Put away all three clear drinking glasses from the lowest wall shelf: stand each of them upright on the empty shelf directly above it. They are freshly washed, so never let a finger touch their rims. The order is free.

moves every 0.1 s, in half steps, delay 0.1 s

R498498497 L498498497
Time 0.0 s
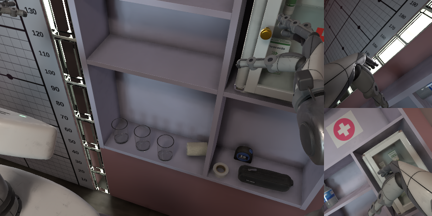C544 R552577376443521579572467561104t509490633i525612635m507613635r489613631e589657313 L405592446583518553554498416103t509510633i525388635m507387635r489387631e324650404

R496506493497494502500t501503501i500497501m500496500r500496500
R491518489489484505500t501507501i500493501m500493500r500493500
R482534481482468509500t502510500i500490500m500490500r500490500
R474546469476454514500t500503500i500497500m500499500r500496500
R472554461472446519500t500512501i500497501m500496500r500496500e483536518
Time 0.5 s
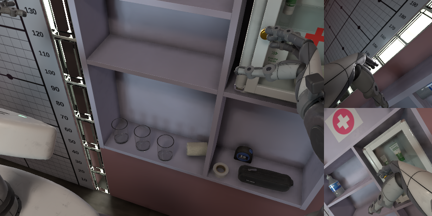C544 R548584372426525563560480578088t510499634i525603636m506604635r489604631e587661314 L405592446583519553554498416103t509510633i525388635m507387635r489387631e324650404

R468556456470442520500t500501500i500499500m500498500r500499500
R466556456470438520500t500502499m500495500r500497500
R464558457469438518500t500498499i500500499e483540499
R465558458467440519500t500501500m500499500e484542487
R466558460467440522500t501517501i500492501m500495500e477546498
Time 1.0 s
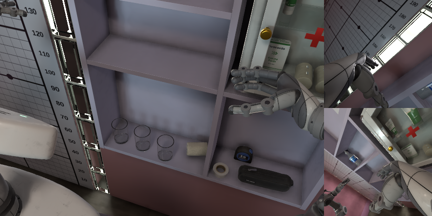C544 R538599359402519510513512598083t511502634i525602636m506601635r489601631e583672315 L405592446583519552554498416103t509510633i525388635m507387635r489387631e324650404

R464558461466440525500t500499500i500498500m500499500e476550492
R463558462466440525500t499496499e473554484
R464558461466442525500m500502500e464560493
R464558461467442527500e451570506
R464558461468442528500m500501500
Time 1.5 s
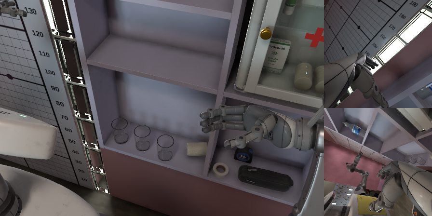C544 R530613347410491458458536583082t511502634i525600636m506600635r489601631e574688313 L405592446583519553554498416103t509510633i525388635m507387635r489387631e324650404

R463556462468444528500
R465556466468444528500
R468554471468442528500
R474552479469442530500
R477552487471442529500
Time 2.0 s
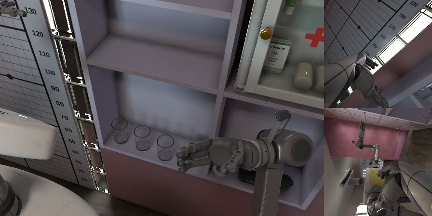C544 R523626338447454429416537539083t511501633i525600636m506600635r489601631e555707312 L405592446583519553554498416103t509510633i525388635m507387635r489387631e324650404

R481550496473442528500e423550493
R483548504474442527500e428542493
R487548509477442527500e427538496
R489548512478440529500e428536497
R492546517478440529500
